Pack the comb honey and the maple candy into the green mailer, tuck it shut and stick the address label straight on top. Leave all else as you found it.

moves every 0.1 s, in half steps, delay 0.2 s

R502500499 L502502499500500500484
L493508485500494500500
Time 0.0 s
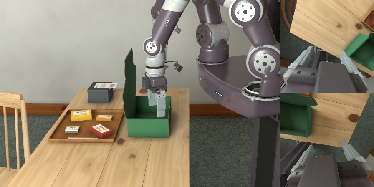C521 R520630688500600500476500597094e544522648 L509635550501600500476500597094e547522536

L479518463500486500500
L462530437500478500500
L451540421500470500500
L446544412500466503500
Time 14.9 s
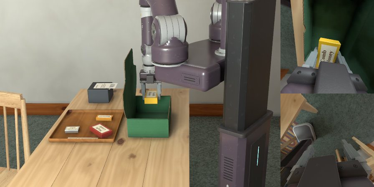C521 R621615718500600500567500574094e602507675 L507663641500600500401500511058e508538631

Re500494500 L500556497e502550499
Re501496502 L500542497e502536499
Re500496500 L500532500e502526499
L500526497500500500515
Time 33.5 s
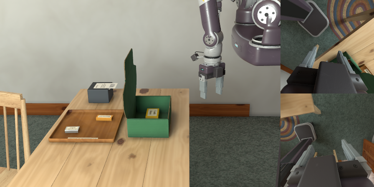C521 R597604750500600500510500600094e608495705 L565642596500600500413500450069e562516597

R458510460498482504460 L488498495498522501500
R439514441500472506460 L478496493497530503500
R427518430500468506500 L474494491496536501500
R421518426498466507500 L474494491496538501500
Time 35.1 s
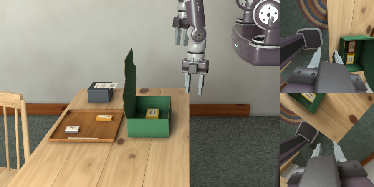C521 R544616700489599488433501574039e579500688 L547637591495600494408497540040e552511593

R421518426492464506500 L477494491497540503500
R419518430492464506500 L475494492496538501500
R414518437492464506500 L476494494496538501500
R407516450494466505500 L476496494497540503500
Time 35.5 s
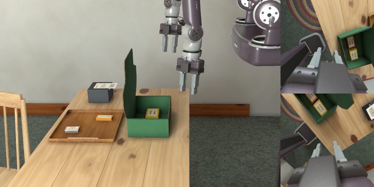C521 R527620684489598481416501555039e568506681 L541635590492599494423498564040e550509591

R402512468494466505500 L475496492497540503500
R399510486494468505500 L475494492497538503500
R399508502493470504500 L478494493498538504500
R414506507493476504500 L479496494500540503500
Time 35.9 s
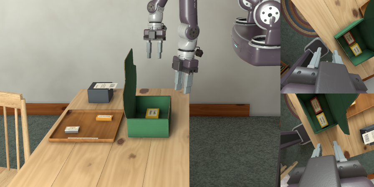C521 R508623673493597475405501531039e556516677 L535633588489599494445499583040e549508589

R437506506495484504500 L476496494500540503500
R467504505498492504500 L478494493500538503500
R490502501500496503500 L478494493501538504500
R500500500 L479494494501538504500
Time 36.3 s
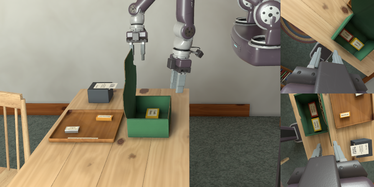C521 R490624674497595470401501514039e547530678 L529631588486599497471499596040e549507585

L479496494501538504500
L479498494501534504500
L482498494503530503500
L483496496503528503500
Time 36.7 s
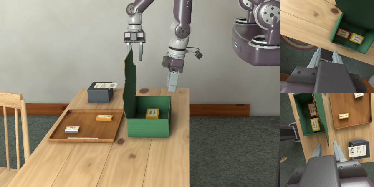C521 R489624674496595469401500512039e546531679 L524630587483599502499498600040e549506582

L483496496503528503500
L485496497501528502500
L485496497501532502500
L482494497501536502500e499498483
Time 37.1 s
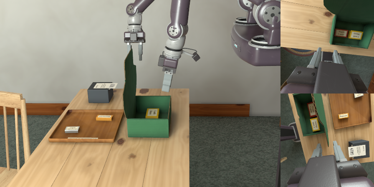C521 R488624674496595469401500512039e546531679 L519628586481598506520498598040e549506578

L478494495501538502500
L479492491500542503500
L477486491500544503500
L481494493500542503500
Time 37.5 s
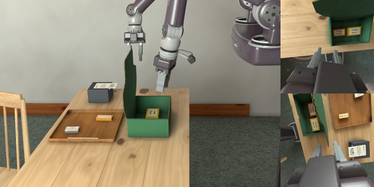C521 R488625674497595469401500512039e546532679 L515628585482598511542497591040e547507575

L480496496501540504500
L478496495501540504500
L478494495501538504500
L476494497501538504500
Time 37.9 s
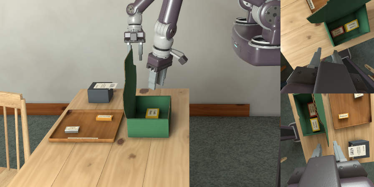C521 R488624674496595469401500512039e546531679 L509625584484597517568498574040e547506572

L472496498501538502500
L467498499501538502500
L460500503503538503500
L454502505503538503500
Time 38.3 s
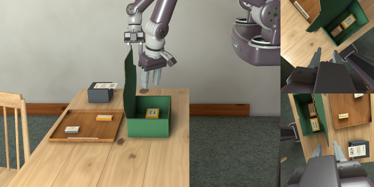C521 R488624674496595469401500512039e546531679 L503624584488597522586499551040e545509569

L451504508504538502500
L448504507503538500500
L447504509503538500500
L447504509504538502500
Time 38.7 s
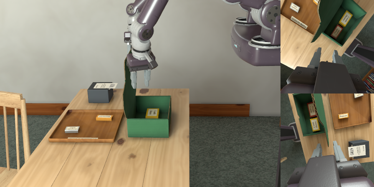C521 R488624674496595469401500512039e546531679 L493624584494596527597499525040e541515568

L452506509504536502500
L461504507503528503500
L475502505503518503500
L491502502501508502500
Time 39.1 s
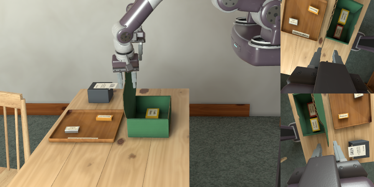C521 R488624674496595469401500512039e546531679 L482625586502595530600499496040e535526568

hold
hold
hold
hold
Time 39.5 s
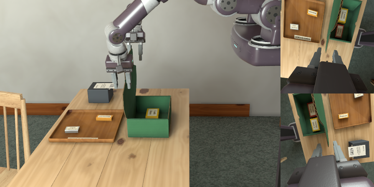C521 R488624674496595469401500512039e546531679 L478625587504595531599500488040e533531568

hold
L503500500
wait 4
L500500506503502503500
L494498518505506506500
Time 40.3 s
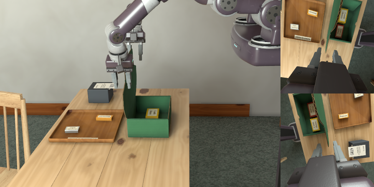C521 R488624674496595469401500512039e546531679 L478625587504595531599500488040e533530568

L490494532509510511500
L485490544514514517500
L479486552518516524500
L473484560519518528500
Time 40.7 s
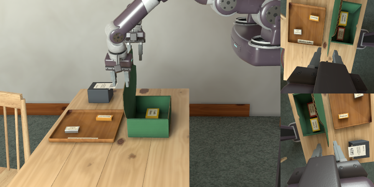C521 R488624674496595469401500512039e546531679 L476624592500594535598506483040e533530569

L466478568519520534500
L462472572518520540500
L459468572516520547500
L458466568512518551500
